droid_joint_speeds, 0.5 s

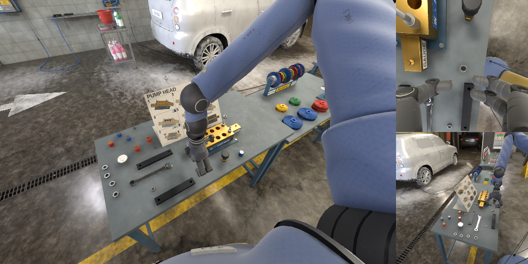R joints 116 26 -130 137 -54 -3 -4, 498 -116 80, -1 0 -100, -96 -28 1, 36, tips 0 -30 159, 15 28 160, -15 28 160. Torso joints 719. Base. Head -15 46. Camera 134 -24 696, 67 -18 -72, -26 -97 0

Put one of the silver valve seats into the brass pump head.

[-0.12, 0.03, 0.07, -0.02, -0.09, -0.06, -0.02, 0.77, 0.000, 0.000, 0.000, 0.000, 0.000, 0.000, 0.000, 0.000, 0.000, 0.002, 0.000, 0.000, 0.000, 0.00, 0.00]
